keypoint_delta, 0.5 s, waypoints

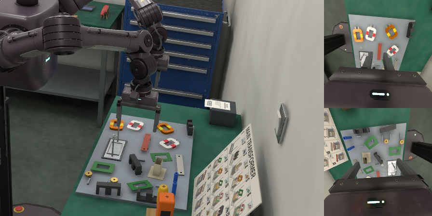R 5 745 1307, -1 100 0, -99 -1 12, 110. L 44 742 1636, -1 100 0, 99 1 -12, 30. Base. Camera 975, 5 46 89, 99 -12 0

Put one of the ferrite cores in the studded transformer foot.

R498499501500499500500500500 L498499501500500500500500500 B512495505
